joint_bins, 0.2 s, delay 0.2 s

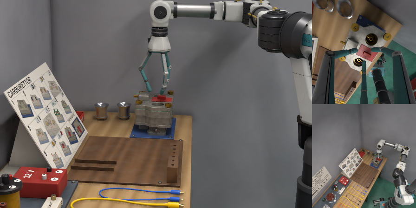R joints 87 125 -87 97 -87 90 8, 161 -674 148, 1 1 -100, -81 58 0, 49, tips 0 -30 200, 29 16 200, -25 15 200. Torso joints 394. Base. Camera 1109 966 644, -48 -83 -28, -87 49 2

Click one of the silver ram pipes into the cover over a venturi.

126 110 131 97 121 131 156 103 128 128 128 127 127 128 128 128 128 128 128 128 128
